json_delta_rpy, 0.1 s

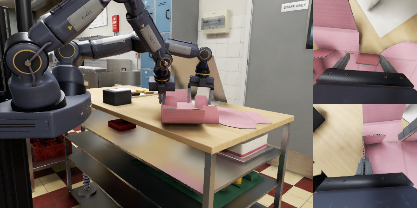R 484 129 901, 5 50 -86, 100 -9 1, 3. L 668 191 885, -7 1 -100, 99 -10 -7, 91. Base. Camera 400 -917 1103, 5 98 -20, 100 -5 1

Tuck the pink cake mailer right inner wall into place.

{"right": {"grip": 0.00}, "left": {"position": {"x": -2.1, "y": 0.1, "z": 2.3}, "rotation": {"roll": 0.0, "pitch": 0.7, "yaw": 0.0}}}
